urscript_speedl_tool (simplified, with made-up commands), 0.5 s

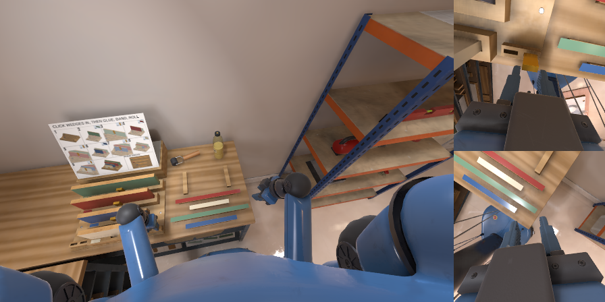R 131 664 266, -34 91 25, 60 0 80, 36. L -339 828 164, 0 100 0, 98 0 18, 31. Base. Camera 918, 0 81 58, 100 0 0

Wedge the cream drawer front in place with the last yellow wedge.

right: speedl(in_tool([0.000, 0.000, 0.000, 0.00, 0.00, 0.00]), a=5)
right: rq_move(158)
left: speedl(in_tool([0.000, 0.000, 0.034, 0.00, 0.00, 0.00]), a=5)
left: rq_move(254)
set_base([0.000, 0.000, 0.000])
